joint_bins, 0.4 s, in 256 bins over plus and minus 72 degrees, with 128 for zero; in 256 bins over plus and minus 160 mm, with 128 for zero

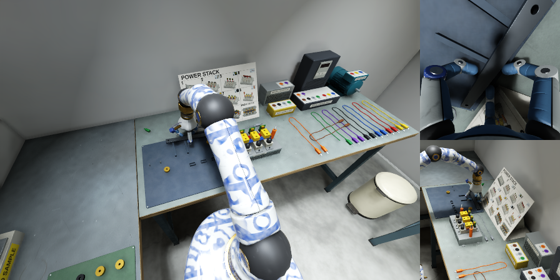R joints -11 53 0 70 6 57 3, 632 127 7, 0 8 -100, 100 8 0, 46, tips 0 -31 133, 27 15 133, -27 16 132. Torso joints 523. Base. Camera 16 135 690, 64 -13 -76, -20 -98 0

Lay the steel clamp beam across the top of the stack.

128 128 128 128 128 128 128 62 128 133 128 122 125 129 132 125 128 128 128 128 128
